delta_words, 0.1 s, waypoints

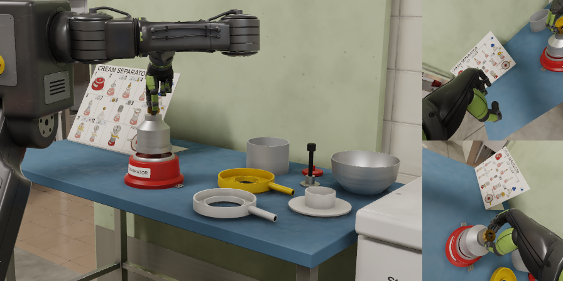R -156 310 1781, 0 100 0, -16 0 99, 27, tips 14 25 124, 24 67 125, 6 66 126, -10 43 56, -22 42 51. L -468 210 1916, 0 100 -1, -72 -1 -70, 25, tips 16 -19 106, 17 -74 107, 7 -43 74, -10 -40 66, -21 -40 59. Base. Camera 524, 0 22 98, 100 -1 0

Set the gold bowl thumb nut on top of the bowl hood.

R down 1 cw 4 close 15t502510498i500493499m500496498r500499501l500500500 L right 0 tipaway 0 open 1i500500501m500500500r500500500l500500500 B500500500
